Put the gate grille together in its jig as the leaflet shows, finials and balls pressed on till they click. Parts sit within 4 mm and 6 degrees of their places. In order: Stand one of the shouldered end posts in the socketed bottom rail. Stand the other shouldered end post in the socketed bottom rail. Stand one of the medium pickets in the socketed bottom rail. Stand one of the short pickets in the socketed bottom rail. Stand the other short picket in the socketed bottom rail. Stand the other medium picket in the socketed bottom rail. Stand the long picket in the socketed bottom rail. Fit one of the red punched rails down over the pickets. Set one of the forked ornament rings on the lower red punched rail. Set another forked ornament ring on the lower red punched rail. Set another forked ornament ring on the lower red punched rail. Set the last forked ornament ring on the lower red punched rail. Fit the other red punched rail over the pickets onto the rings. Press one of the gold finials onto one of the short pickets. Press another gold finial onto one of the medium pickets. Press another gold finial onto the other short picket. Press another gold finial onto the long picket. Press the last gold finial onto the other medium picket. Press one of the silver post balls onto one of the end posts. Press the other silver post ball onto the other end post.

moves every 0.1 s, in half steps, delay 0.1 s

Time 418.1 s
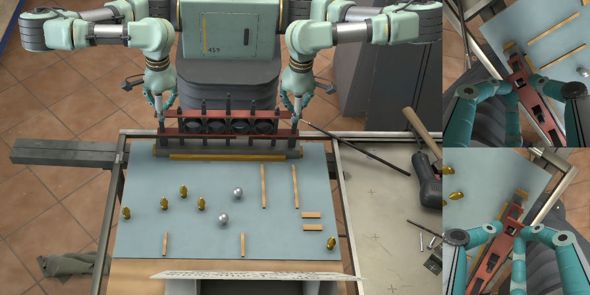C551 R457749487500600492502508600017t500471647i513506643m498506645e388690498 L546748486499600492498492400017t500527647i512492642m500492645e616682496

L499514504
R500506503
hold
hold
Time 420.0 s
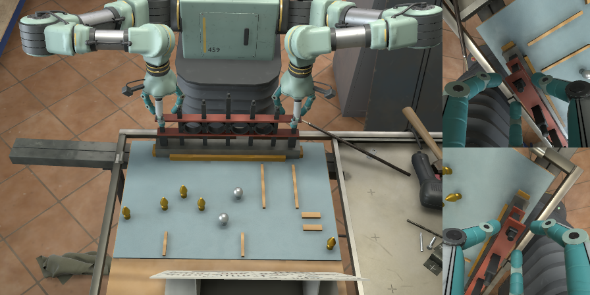C551 R457751487500600492502508600046t500469647i526515646m472516646e388692498 L546751485499600492498492400045t500531647i526485646m474484646e616683495

R472462504i501501501 L526464502
R452452501 L545452501
R435450496 L568448498
R432456485501500501500t500505500i496498500m504498500 L583448490
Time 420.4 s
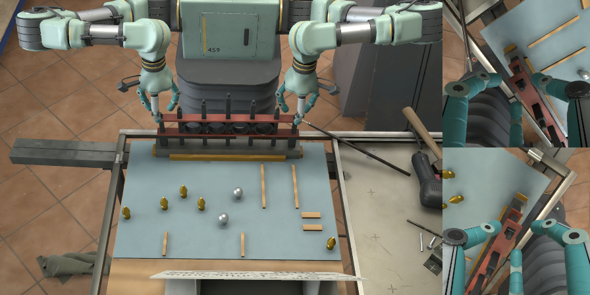C551 R452746486500600492502508600047t500469647i527515647m473516647e383689505 L551746485499600492498492400045t500531647i526485646m473484646e622682502

R452472460i495497500 L591454470501500499500
R481490433503500500500t500506500i495497500m504498500 L592460449504502498500
R517512409504500501500i496498500m504497500 L588464424504504498500
R544532398506500500500t500506498i493496497m507496498 L583466406506506497500e509496517
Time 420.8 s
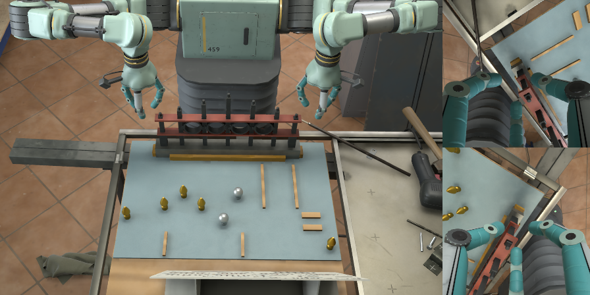C551 R445741480500600493502507600037t500475647i523513647m476514647e381690507 L565738480499600493498493400045t500531647i526485646m473484646e630685512

R565550402t500501500i499499500m502499500 L580464397506506497500e494486503
R575564411503498500500m501500500 L579464396506506497500e484478491
R578576420503498500500 L575462397504506498500
R577582424 L573464402504506498500
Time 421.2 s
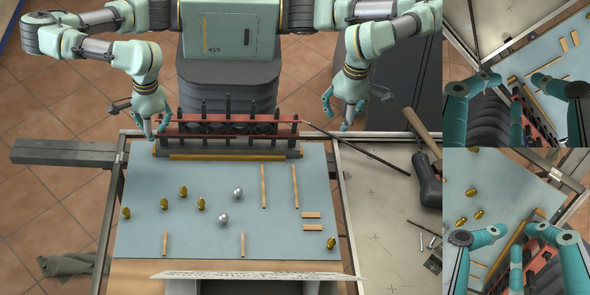C551 R455750464499600497502503600031t500477647i520511647m480512646e393693493 L578733463499600497495497400045t500531647i526485646m473484646e630683512

R574588424504500498500 L562468413504504498500
R567588426 L552474428503504497500
R555580436 L531482455
R542566449501500499500
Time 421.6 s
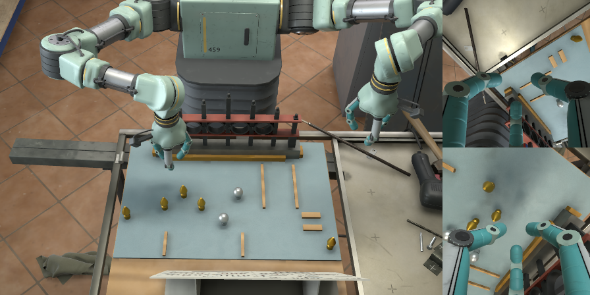C551 R467764451500600500501500600031t500476647i521512647m480512646e405701482 L588729449499600500492500400045t500531647i526485646m473484646e625680508

R526542470
hold
hold
hold
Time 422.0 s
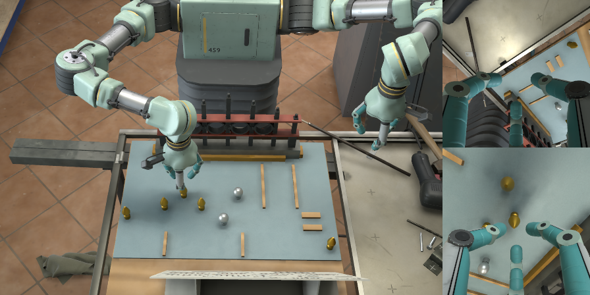C551 R472771446500600500501500600031t500476647i521512647m480512646e409705479 L589728448500600500492500400045t500531647i526485646m473484646e625679508

hold
L499498501
hold
hold
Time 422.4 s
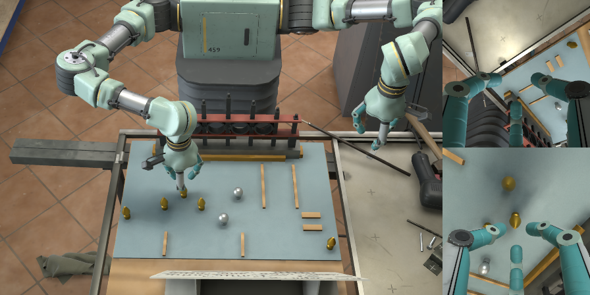C551 R472771446500600500501500600031t500476647i521512647m480512646e409705479 L589728448500600500492500400045t500531647i526485646m473484646e625679508

R496498502 L496498502
hold
hold
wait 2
R497506503
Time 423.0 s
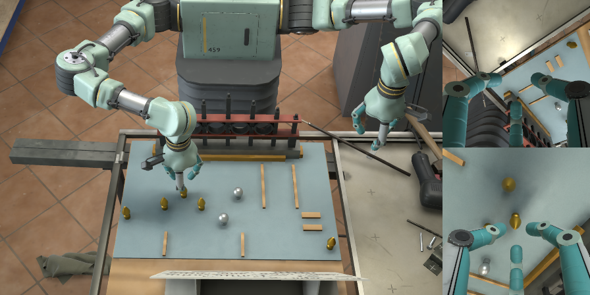C551 R471771446500600500501500600031t500476647i521512647m480512646e409705479 L589728447500600500492500400045t500531647i526485646m473484646e625679508

R497516503
R494528503
R496536502
R496538502
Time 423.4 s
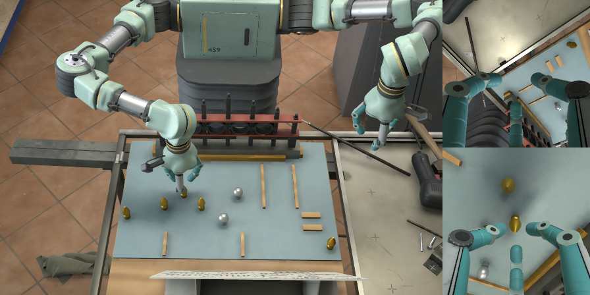C551 R471775446500600500502500600031t500476647i521512647m480512646e409707478 L589728447500600500492500400045t500531647i526485646m473484646e625679508

R497538503
R497534503
R499532504
R499528504
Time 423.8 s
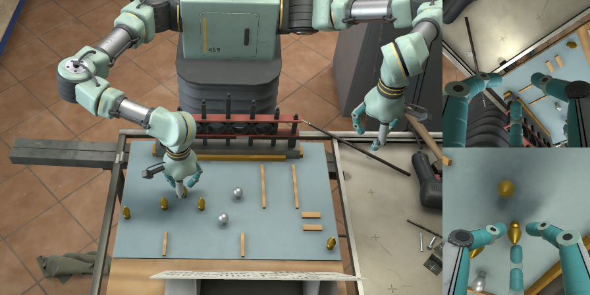C551 R471781446500600500501500600031t500476647i521512647m480512646e409711478 L589728447500600500492500400045t500531647i526485646m473484646e625679508

R499522501t500504500i496498500m503498500
R499514501t500505500i495498500
R499508501t500505500i495497500m504498500
Rt500505500i495497500m504498500
